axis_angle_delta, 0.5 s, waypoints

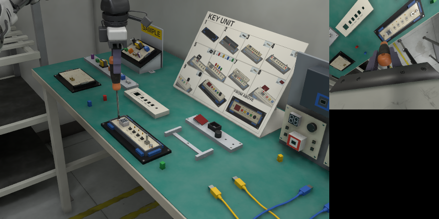R 565 -87 197, -3 0 -100, -40 -92 1, 31. Base. Camera 101 -936 602, 52 70 -49, 81 -59 2

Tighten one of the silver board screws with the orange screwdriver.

position: 0.0 0.0 -0.3; rotation: -0.01 -0.01 -1.00 66.5; gripper: 2.2
base: 0.0 0.0 0.0
